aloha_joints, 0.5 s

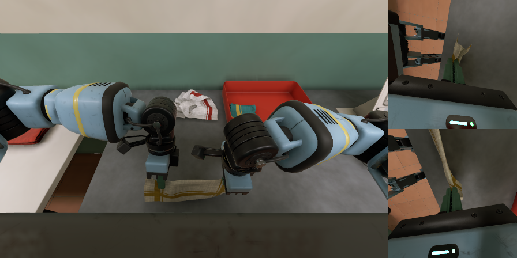R joints 93 30 -82 135 -103 100 11, 306 -92 143, 2 0 -100, 100 1 2, 1. L joints 107 27 -98 117 -74 88 -2, 301 91 134, -40 9 -91, 92 0 -40, 2. Torso joints 454. Base. Head 0 52. Camera 160 0 563, 62 0 -79, 0 -100 0
[1.868, 0.474, -1.715, 2.040, -1.294, 1.536, -0.041, 0.02, 1.621, 0.532, -1.425, 2.354, -1.799, 1.750, 0.199, 0.01, 0.454, 0.000, 0.000, 0.000, 0.001, 0.906]

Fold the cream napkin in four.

[1.876, 0.437, -1.726, 2.015, -1.271, 1.580, -0.039, 0.00, 1.620, 0.532, -1.425, 2.357, -1.799, 1.751, 0.202, 0.00, 0.454, 0.000, 0.000, 0.000, 0.002, 0.906]
